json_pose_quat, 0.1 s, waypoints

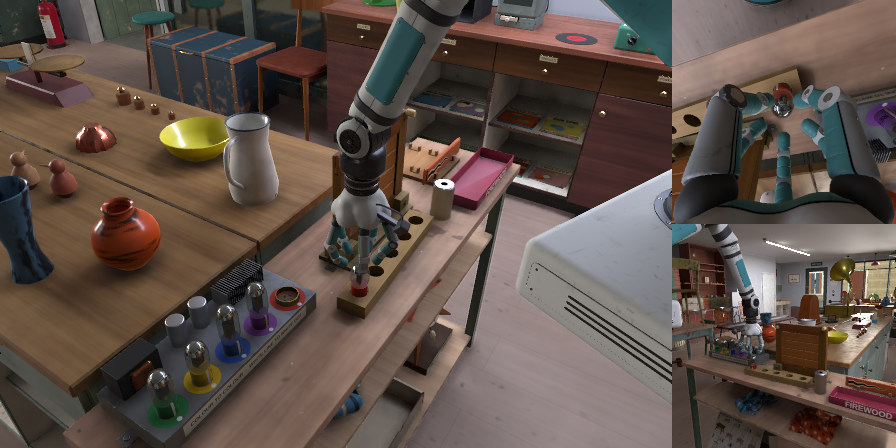R 520 174 122, 0 0 -100, 72 69 0, 47, tips 0 -32 146, 30 -10 147, 19 25 147, -18 25 146, -30 -9 147. Base. Camera -105 638 746, 68 -45 -58, -55 -83 0
{"arm": {"position": [0.520, 0.174, 0.122], "rotation": [0.001, -0.394, -0.919, -0.001], "gripper": 0.047, "thumb": [0.000, -0.032, 0.146], "index": [0.030, -0.010, 0.147], "middle": [0.019, 0.025, 0.147], "ring": [-0.018, 0.025, 0.146], "little": [-0.030, -0.009, 0.147]}, "base": [0.000, 0.000, 0.000]}

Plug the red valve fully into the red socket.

{"arm": {"position": [0.520, 0.171, 0.120], "rotation": [-0.001, -0.398, -0.917, 0.001], "gripper": 0.048, "index": [0.031, -0.009, 0.147], "middle": [0.019, 0.026, 0.146], "ring": [-0.018, 0.025, 0.145]}}
